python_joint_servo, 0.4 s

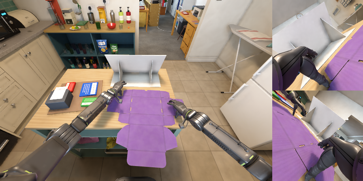R joints 7 50 -32 102 26 -21 22, 520 -237 890, 38 15 -91, 84 35 41, 81, tips 12 -13 102, 18 89 104, 3 90 105, -11 90 102, -24 88 86. L joints 39 17 -45 56 24 -9 14, 701 99 897, 52 -21 -83, -77 31 -56, 81, tips 11 6 104, 18 -89 104, 3 -90 105, -11 -90 102, -24 -88 86. Torso joints 823. Base. Head 0 47. Camera 131 -1 1493, 68 0 -73, 0 -100 0
right.servo_j([0.122, 0.870, -0.561, 1.786, 0.460, -0.370, 0.377])
right.gripper.move(0.081)
right.move_thumb(0.012, -0.013, 0.102)
right.move_index(0.018, 0.089, 0.104)
right.move_middle(0.003, 0.090, 0.105)
right.move_ring(-0.011, 0.090, 0.102)
right.move_little(-0.024, 0.088, 0.086)
left.servo_j([0.678, 0.294, -0.787, 0.985, 0.421, -0.150, 0.252])
left.gripper.move(0.081)
left.move_thumb(0.011, 0.006, 0.104)
left.move_index(0.018, -0.089, 0.104)
left.move_middle(0.003, -0.090, 0.105)
left.move_ring(-0.011, -0.090, 0.102)
left.move_little(-0.024, -0.088, 0.086)
torso.move(0.823)
base.move(0.000, 0.000, 0.000)
head.move(0.001, 0.819)

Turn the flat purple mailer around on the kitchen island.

right.servo_j([0.298, 0.854, -0.692, 1.628, 0.579, -0.320, 0.309])
right.move_thumb(0.013, -0.009, 0.104)
left.servo_j([0.449, 0.428, -0.670, 1.398, 0.336, -0.431, 0.292])
left.move_thumb(0.013, 0.013, 0.102)
torso.move(0.822)
